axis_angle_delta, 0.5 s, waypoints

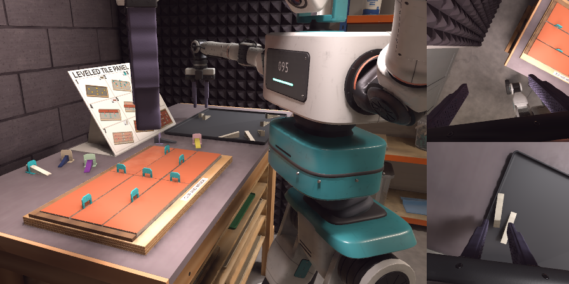R 160 -819 961, 0 0 -100, -93 36 0, 40. L 458 267 1192, 0 0 -100, 0 -100 0, 128. Base. Camera 475 686 1277, -23 -92 -31, -97 24 -1

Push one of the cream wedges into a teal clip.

right position: 0.2 0.0 -3.4; rotation: -0.98 -0.08 0.19 0.3; gripper: 2.1
left position: 0.0 0.0 0.0
base: 0.0 0.0 0.0
